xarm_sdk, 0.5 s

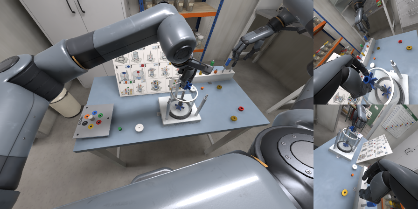R 521 -576 218, -1 0 -100, 34 94 0, 25, tips 16 26 123, 25 67 124, 6 67 124, -13 40 66. L 420 -223 218, 0 1 -100, -63 78 0, 7, tips 16 -29 123, 25 -59 125, 6 -45 63, -13 -42 57. Base. Head -15 54. Camera 122 -20 530, 57 -15 -81, -26 -97 0
right.set_servo_cartesian([520.5, -576.4, 218.2, -180.0, -0.7, 160.1])
right.set_gripper_position(220)
right.move_thumb(16.5, 25.8, 123.1)
right.move_index(25.3, 66.9, 124.1)
right.move_middle(5.6, 67.4, 124.2)
right.move_ring(-13.1, 40.5, 66.4)
left.set_servo_cartesian([420.0, -223.1, 217.8, 179.8, 0.3, -141.0])
left.set_gripper_position(58)
left.move_thumb(16.0, -28.6, 123.0)
left.move_index(24.5, -58.8, 125.0)
left.move_middle(5.6, -44.7, 63.1)
left.move_ring(-13.5, -42.2, 56.6)
base.move(0.0, 0.0, 0.0)
head.move(-15.0, 53.6)

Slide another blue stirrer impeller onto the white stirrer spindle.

right.set_servo_cartesian([520.0, -576.2, 219.2, -180.0, -0.6, 160.1])
right.move_thumb(16.3, 25.6, 123.1)
right.move_index(25.0, 67.0, 124.0)
right.move_ring(-13.3, 40.4, 66.6)
left.set_servo_cartesian([419.2, -222.5, 204.5, 179.8, -0.1, -141.0])
left.set_gripper_position(0)
left.move_thumb(20.7, -47.1, 117.7)
left.move_index(22.5, -39.5, 116.6)
left.move_middle(5.6, -44.7, 63.0)
left.move_ring(-13.4, -42.2, 56.5)
